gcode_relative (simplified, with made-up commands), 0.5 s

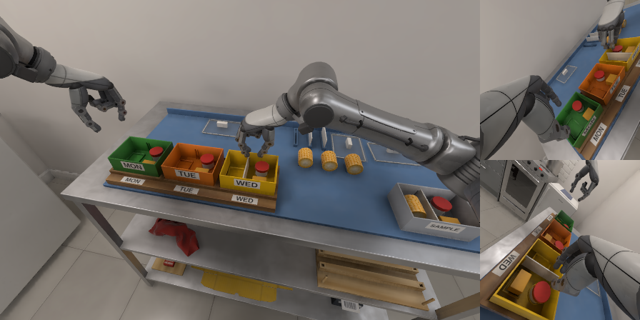R 582 -39 117, 9 4 -100, 24 97 6, 19, tips 16 33 135, 26 68 135, 7 68 135, -11 43 71. L 585 326 214, 0 -1 -100, -82 58 -1, 28, tips 14 -20 134, 16 -82 135, 7 -47 80, -11 -44 71. Base. Head 0 42. Camera 138 2 488, 74 0 -67, 0 -100 0

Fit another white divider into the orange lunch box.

T1 G91 G1 X74.2 Y-84.3 Z-5.5 A0.5 B1.5 C1.0 S20.1
T2 G91 G1 X0.2 Y-0.3 Z0.0 A0.0 B0.0 C0.0 S28.2
